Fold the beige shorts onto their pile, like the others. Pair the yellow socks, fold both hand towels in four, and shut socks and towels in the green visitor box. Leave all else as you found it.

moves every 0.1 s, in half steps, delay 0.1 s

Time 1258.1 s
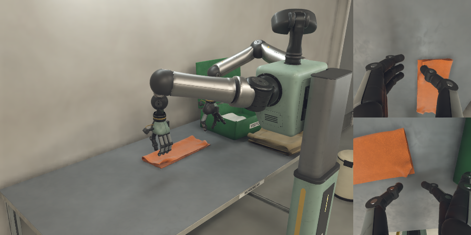C519 R549673703500600500576500565040t500470645i523602630m500528647r477600631e613566720 L483670620501600499435502576035t500527644i523475647m500474647r477475647e489572553

Rm500501500r500503497
Rt500493502i500497502m500507501r500499500
Rt500478504i500490507m500519502r500490507
Rt500463502i500481512m500534502r500480512
Rt500463499i500478512m500535499r500483510
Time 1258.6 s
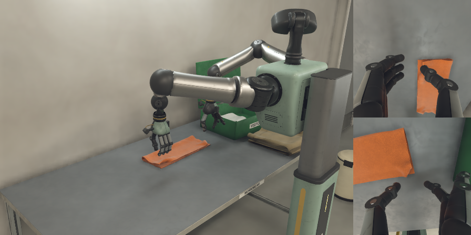C519 R549672703500600500576500565073t500454649i523591639m500545650r477590639e613566721 L483670620501600499435502576035t500527644i523475647m500474647r477475647e489572553

Rt500470496m500525498r500488506
Rt500483496m500516497r500491503
Rt500491497m500509498
hold
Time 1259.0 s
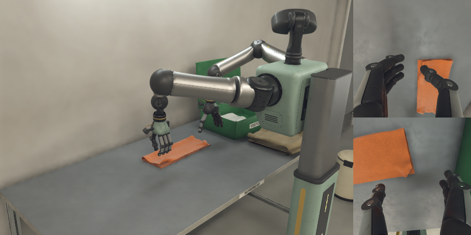C519 R549673703500600500576500565126t500427646i523575646m500572647r477575646e613566721 L483670620501600499435502576035t500527644i523475647m500474647r477475647e489572553

Rt500499499i500497500m500501499r500497500
R503498500499508501500
R501498499499516501500t500501500i500498500m500499500r500498500
R499498499500520500500t500502500m500499500
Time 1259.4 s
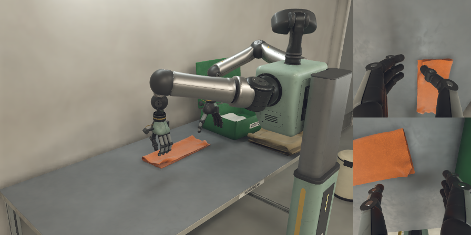C519 R549672703500600500579500561126t500426645i523572646m500573647r477572646e614567721 L483670620501600499435502576035t500527644i523475647m500474647r477475647e489572553

R496498496500520500500t500506502i500497501m500497501r500497501
R493500493500522500500t500502500i500497500m500497500r500498500e486504492
R491498495500526500500t500503501i500497501m500498501r500497501
R490496493500528500500t500499499i500500499m500500499r500499500
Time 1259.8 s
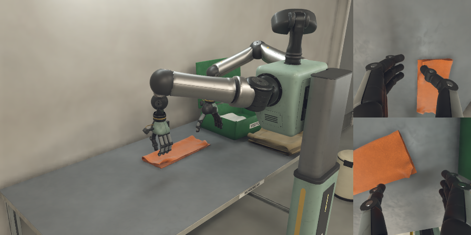C519 R547672702500600500589500546122t500430646i523569647m500570647r477569647e612568720 L483670620501600499435502576035t500527644i523475647m500474647r477475647e489572553

R488498492500528500500t500502499i500497500m500497500r500497500
R487498491500528500500t500501500i500499500m500499500r500499500
R486498492500530500500t500506502i500496501m500497501r500496501
R484498491500532500500t500501500i500498500m500498500r500499500
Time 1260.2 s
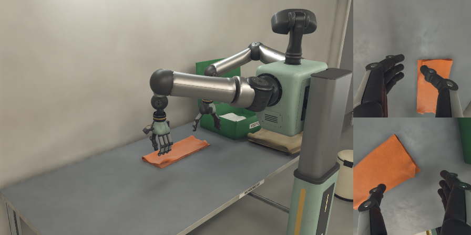C519 R543672700500600500597500526119t500431646i523567647m500568647r477567647e609570718 L483670620501600499435502576035t500527644i523475647m500474647r477475647e489572553

R483498489500534500500t500503499i500496499m500496499r500496499
R484496488500534500500i500497499m500497499r500497499
R483496489500534503500t500502499i500496500m500496500r500497500
R481498488501534501500t500502499m500497500r500498500
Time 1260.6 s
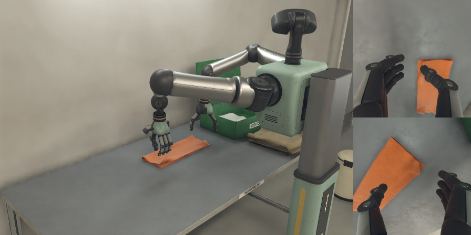C519 R539672697500600500600500500112t500435645i523563646m500564647r477563647e606572717 L483670620501600499435502576035t500527644i523475647m500474647r477475647e489572553

R481498488500534500500t500500501m500499500
R478496488500536500500t500505502i500496501m500497501r500496501
R480496489500536500500t500502500i500498500m500498500r500498500
R481498488500536500500t500504500i500497500m500496500r500497500
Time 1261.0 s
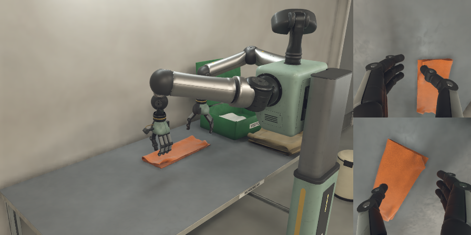C519 R534671695500600500596500474106t500437646i523560647m500561647r477560647e601574714 L483670620501600499435502576035t500527644i523475647m500474647r477475647e489572553

R481498488499536501500t500503499i500497500r500497500e480498481
R481498488500536500500t500503499i500497499m500497499e478498479
R483496489501534501500i500496500m500496500r500496500e478500479
R484498488500534500500t500503500e480504481
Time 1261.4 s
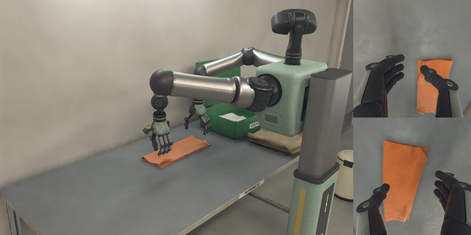C519 R529671692500600500586500449098t500441645i523556647m500557646r477557647e597574710 L483670620501600499435502576035t500527644i523475647m500474647r477475647e489572553

R483498489500534500500t500503500i500497500m500496500r500496500e481506482
R484498491500532500500t500504500e481498479
R487498491500532500500i500497500m500497500r500497500e484496482
R487498491500532500500t500504500e484502482
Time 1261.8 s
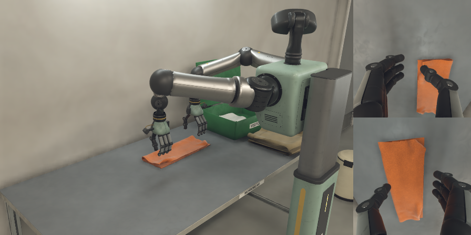C519 R525671690500600500570500429092t500444645i523553647m500553647r477553647e594574706 L483670620501600499435502576035t500527644i523475647m500474647r477475647e489572553

R487498491499530501500t500502500m500498500r500499500e484506482
R487500491499532501500t500500499e485512483 Le500494506
R486500492500534500500t500503500i500497500m500497500r500497500
R486502489500534500500t500502500i500499500m500499500r500499500e481510479
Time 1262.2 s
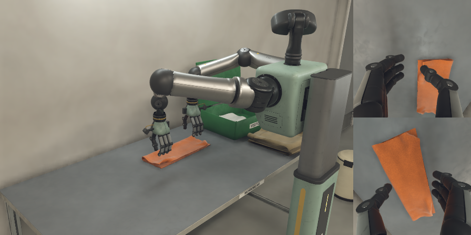C519 R522671688500600500551500414088t500445645i523551647m500551647r477552647e591576703 L483670620501600499435502576035t500527644i523475647m500474647r477475647e490571553

R487504488500534500500t500507501i500497500m500496500r500497500e482502478
R486504489500534500500t500502500m500498500e482504478
R486504489500534500500i500499500m500499500r500499500
R486504489499536501500t500505500i500497500m500497500r500497500
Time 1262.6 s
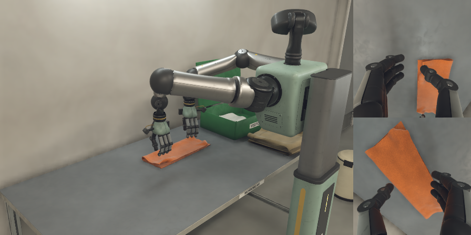C519 R518673685500600500527500404082t500449645i523549647m500549647r477550647e587577699 L483670620501600499435502576035t500527644i523475647m500474647r477475647e490571553

R486506489499536501500t500501500
R486508489500536500500i500499500m500499500r500499500
R484508488500534500500t500504500i500498500m500497500r500498500e479512470
R487508488500534500500t500499500i500499500m500498500r500499500
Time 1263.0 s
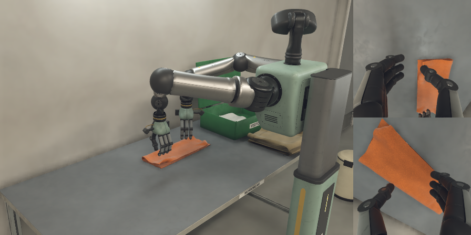C519 R514675683500600499500499400078t500451645i523547647m500547646r477548647e584580695 L483670620501600499435502576035t500527644i523475647m500474647r477475647e490571553

R488506489500534500500t500503500i500496500m500497500r500496500
R487508491500534500500i500499500r500499500
R488510492499532501500t500507500i500496500m500496500r500497500
R490510490500532503500t500501500i500498500m500498500
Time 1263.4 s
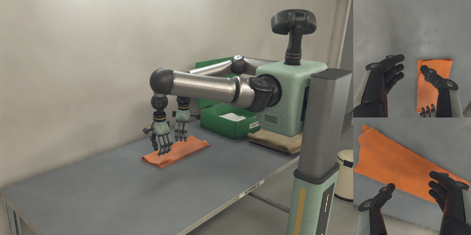C519 R510677681500600499475499403073t500454645i523545647m500544646r477546647e582584690 L483670620501600499435502576035t500527644i523475647m500474647r477475647e490571553

R490510490501530501500t500503500i500496500m500498500r500496500
R491510492500530500500i500499500m500499500r500499500e488512469
R493510493500528500500t500506500i500497500m500496500r500497500
R493510493500528500500t500502500m500498500
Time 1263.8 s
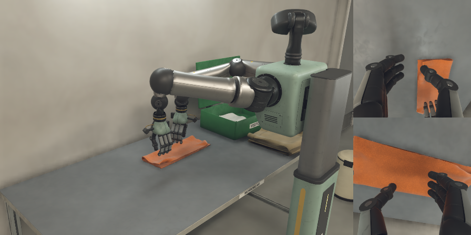C519 R508679679499600499454499411068t500456645i523542647m500542647r477543647e579586686 L483670620501600499435502576035t500527644i523475647m500474647r477475647e490571553

R494510495499526501500t500502500
R496510496499524501500t500507499i500495500m500496500r500495500
R497512497500522500500t500502500i500497500m500498500r500497500
R500512497500520500500t500502500i500499500r500499500
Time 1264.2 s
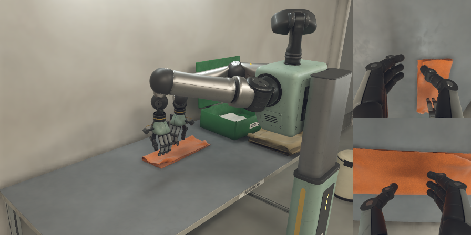C519 R506682678499600499438498421059t500461645i523538647m500538647r477539647e578590682 L483670620501600499435502576035t500527644i523475647m500474647r477475647e490571553

R501510499500516500500t500499500i500499500r500499500
R503512500501510501500
R504516498
R504518498
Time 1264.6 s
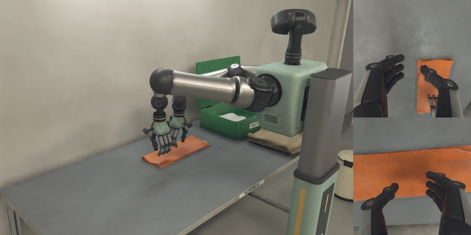C519 R505685678499600499432499427060t500461645i523538647m500538647r477539647e577592680 L483670620501600499435502576035t500527644i523475647m500474647r477475647e490571553

R503520500
R504516498
R504510498
hold
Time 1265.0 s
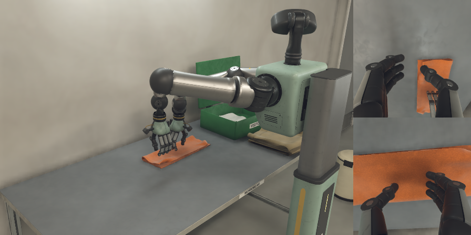C519 R505689678499600499432499427060t500460645i523538647m500538647r477539647e577595678 L483670620501600499435502576035t500527644i523475647m500474647r477475647e490571553

R506500500
hold
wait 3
R507498498
hold
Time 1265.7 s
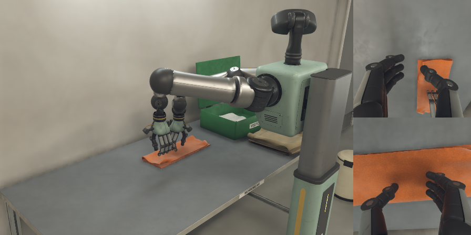C519 R505690678499600499432499427060t500460645i523538647m500538647r477539647e577595679 L483670620501600499435502576035t500527644i523475647m500474647r477475647e490571553

R508496500
hold
hold
hold
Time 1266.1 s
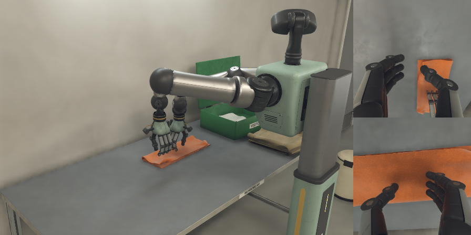C519 R505689678499600499432498427060t500460645i523538647m500538647r477539647e577595680 L483670620501600499435502576035t500527644i523475647m500474647r477475647e490571553

R503502500
R503504500
R503508500
R501512499
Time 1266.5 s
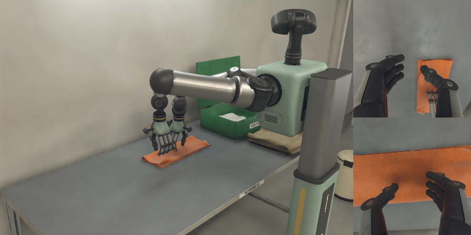C519 R505690678499600499432499427060t500460645i523538647m500538647r477539647e577596678 L483670620501600499435502576035t500527644i523475647m500474647r477475647e490571553

R501514499
R500512500e494510475
R501508501e494502483
R503504500e497498489
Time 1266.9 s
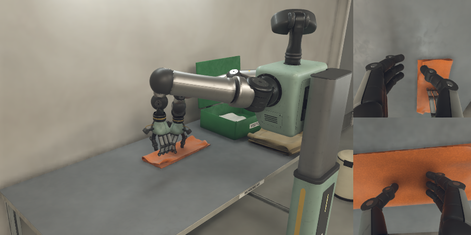C519 R504694678499600499432499427060t500460645i523538647m500538647r477538647e575597674 L483670620501600499435502576035t500527644i523475647m500474647r477475647e490571553

Re498500493
hold
Ri500501500
hold
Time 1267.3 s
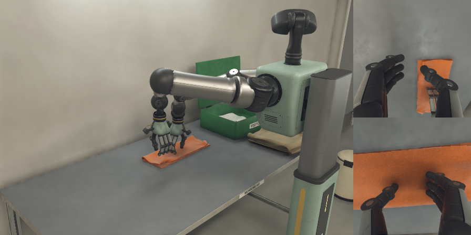C519 R504694678499600499432499427060t500460645i523538647m500538647r477538647e575597675 L483670620501600499435502576035t500527644i523475647m500474647r477475647e490571553

hold
R506502500
hold
R506504500
Rr500499499
hold
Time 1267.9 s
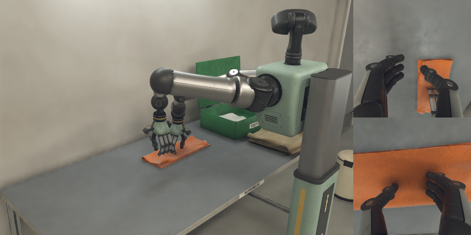C519 R504695678499600499432498427060t500460645i523538647m500538646r477538647e575597674 L483670620501600499435502576035t500527644i523475647m500474647r477475647e490571553

R506504500
hold
R507504498
hold
Ri500501500r500500501
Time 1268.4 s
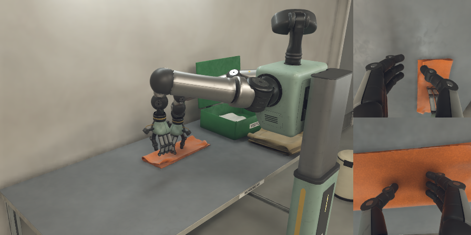C519 R504695678499600499432498427060t500460645i523538647m500538646r477538646e575597674 L483670620501600499435502576035t500527644i523475647m500474647r477475647e490571553

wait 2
Rt500501500i500500499
Rt500506500i500497500m500497500r500497500
Rt500512498i500494499m500494499r500494499
Rt500516497i500492499m500492499r500492499
Rt500515497i500491499m500491499r500491499
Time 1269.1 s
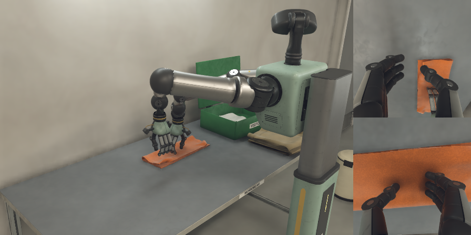C519 R504695678499600499432498427049t500468644i523534646m500534646r477534646e575597674 L483670620501600499435502576035t500527644i523475647m500474647r477475647e490571553

Ri500492500m500492500r500492500
R506504500t500506500i500494500m500494500r500494500
Rt500502501
R508504500t500500502i500498501
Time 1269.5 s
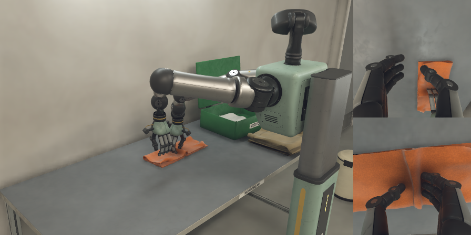C519 R503695678498600499432498427033t500477643i523527645m500527645r477527646e575598673 L483670620501600499435502576035t500527644i523475647m500474647r477475647e490571553

Rt500499502i500498501m500498501
Rt500498501i500499501
Rt500496501i500501501m500500501r500500501
Rt500493501i500503500m500502500r500502501
Rt500493501m500503500r500503500
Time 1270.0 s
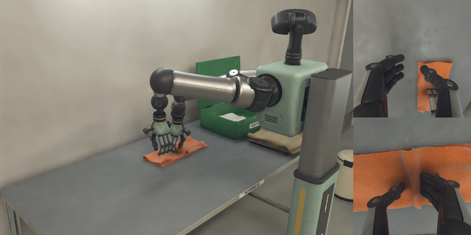C519 R503695678498600499432498427034t500475644i523527646m500527646r477527646e575597674 L483670620501600499435502576035t500527644i523475647m500474647r477475647e490571553

Rt500492501i500503500r500503500
R508504500t500493502i500503501m500503501r500503501
Rt500497501i500502501m500501501r500501501
Rt500504500i500499500m500499500r500499500
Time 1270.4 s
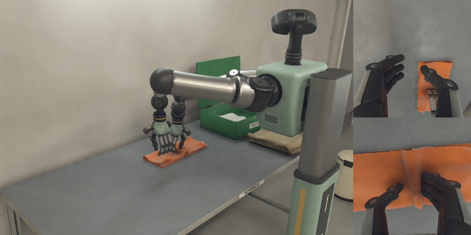C519 R504695678498600499432498427041t500470645i523528646m500529646r477529646e575597674 L483670620501600499435502576035t500527644i523475647m500474647r477475647e490571553

Rt500509498i500496499m500496499r500496499
Rt500512497i500495499m500495499r500494499
Rt500513497i500493499m500493499r500493499
Rt500511497i500494499m500493499r500493499
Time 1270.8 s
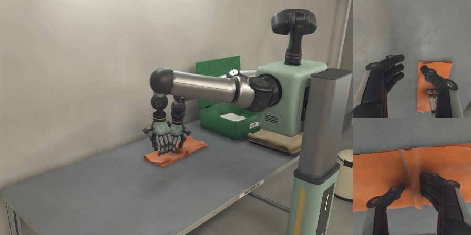C519 R503695678498600499432498427028t500479643i523525645m500525645r477525646e575597674 L483670620501600499435502576035t500527644i523475647m500474647r477475647e490571553

Rt500509497i500494499m500493499r500494499
Rt500507498i500494499m500494499r500494499
R507504501t500506499i500494500m500495500r500495500
Rm500496500r500496500
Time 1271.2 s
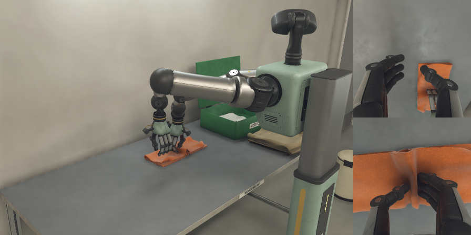C519 R503695678498600499432498427014t500487640i523519644m500519645r477519645e575598674 L483670620501600499435502576035t500527644i523475647m500474647r477475647e490571553

R508504500
R508504500500500500500t500500501
Rt500500501
hold
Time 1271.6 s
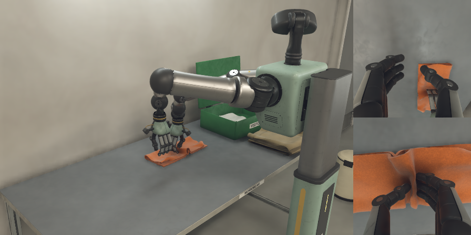C519 R503695678498600499432498427012t500488642i523517645m500517645r477517645e575597674 L483670620501600499435502576035t500527644i523475647m500474647r477475647e490571553

Rt500504499i500497500m500496500r500497500
Rt500506498i500495499m500495499r500495499
Rt500507498m500495499
Ri500495499m500495499r500495499
R507506501t500506498m500495499
Rm500494499
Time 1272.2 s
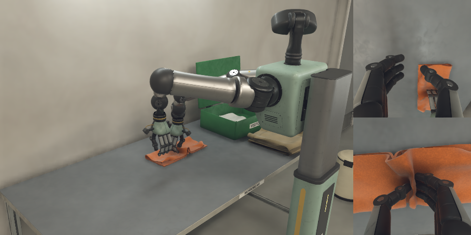C519 R503695678498600499432498427008t500490641i523514644m500516645r477514644e575598674 L483670620501600499435502576035t500527644i523475647m500474647r477475647e490571553

R508504500t500506498i500496500r500497500
Rr500497500
hold
Rt500507497i500496499m500494499r500496499
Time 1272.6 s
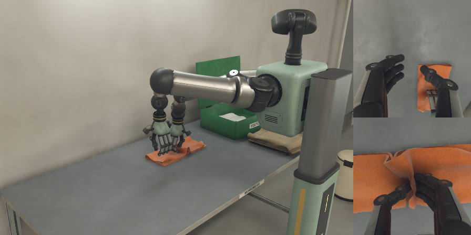C519 R503695678498600499432498427007t500491642i523512645m500515645r477512645e575597674 L483670620501600499435502576035t500527644i523475647m500474647r477475647e490571553

Rm500493499
hold
R507504501i500496499
hold
Rt500508497
hold
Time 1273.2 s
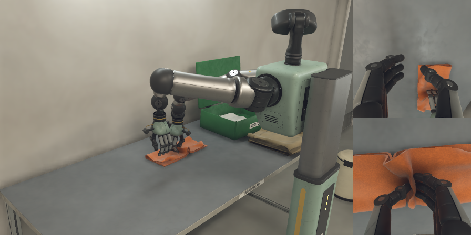C519 R503695678498600499432498427007t500491642i523511645m500515646r477511645e575598674 L483670620501600499435502576035t500527644i523475647m500474647r477475647e490571553

Rr500496499
hold
Ri500496499m500493498
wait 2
R506498500
R507498501e500492500
R509494503
R510486501
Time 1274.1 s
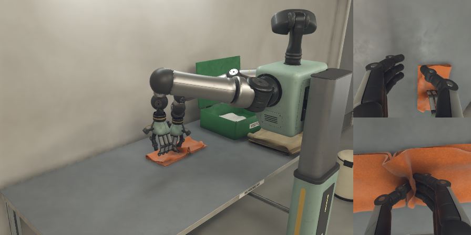C519 R503694678499600499432498427007t500491642i523511645m500515646r477510645e576595675 L483670620502600499435502576035t500527644i523475647m500474647r477475647e490571553

R506480500m500492498
R504476498t500508496i500497499
R506474497r500497499
R506472500
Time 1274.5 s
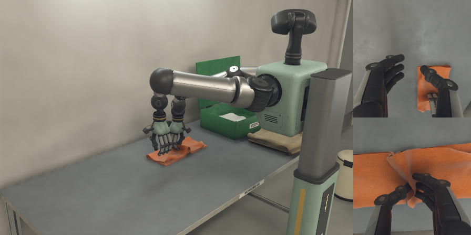C519 R504690678498600499432498427006t500491642i523510645m500515646r477510644e576592677 L483670620501600499435502576035t500527644i523475647m500474647r477475647e490571553

R507470501
R506466500t500509497
R506464500
R507462498
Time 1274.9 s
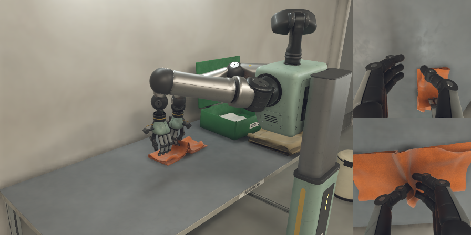C519 R504683678498600499432498427006t500491643i523509645m500515646r477509644e577588680 L483670620501600499435502576035t500527644i523475647m500474647r477475647e490571553

R506458500t500509496i500497499m500491497r500497499
R507458501
R506456500499500499500
R507456498i500497499
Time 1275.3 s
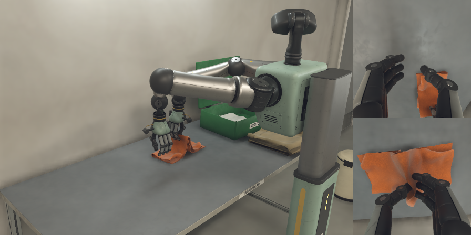C519 R504675678499600499432498427006t500492643i523509644m500515646r477509644e577582681 L483670620501600499435502576035t500527644i523475647m500474647r477475647e490571553

R507454498m500490497
R507454501
R506452503
R507454501e503470497
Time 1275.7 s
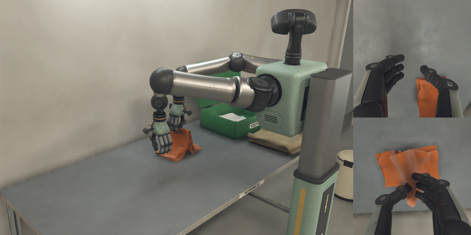C519 R504665678499600499432498427006t500492643i523509644m500515647r477509644e578576682 L483670620501600499435502576035t500527644i523475647m500474647r477475647e490571553

R507456498e506462497
R506456500
R507458501500500500500
R507460501e504474496
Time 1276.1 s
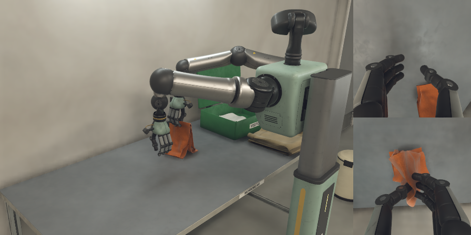C519 R505656678499600499432498427006t500492643i523509644m500515647r477509644e580568683 L483670620501600499435502576035t500527644i523475647m500474647r477475647e490571553

R511462505e507468498
R514460511e510468501
R519460515501502501500e513476512
R526458519e520470519
